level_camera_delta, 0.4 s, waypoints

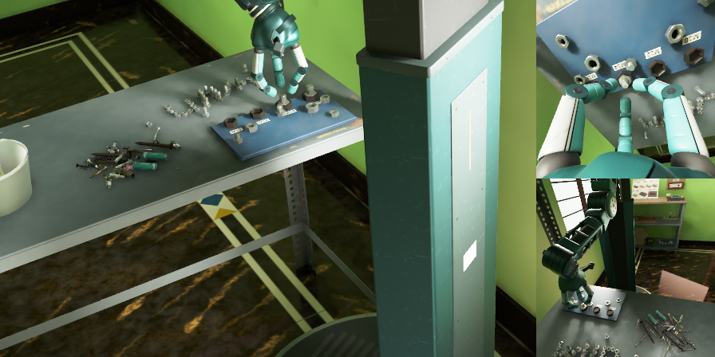R -71 807 1602, 0 100 0, -91 0 42, 26, tips 0 -22 153, 18 11 152, -19 11 152. Base. Camera 1566, -6 54 84, 99 12 0

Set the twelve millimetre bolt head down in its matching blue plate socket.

R494500478500449500498t500501500i499500500m501500500 B500500500
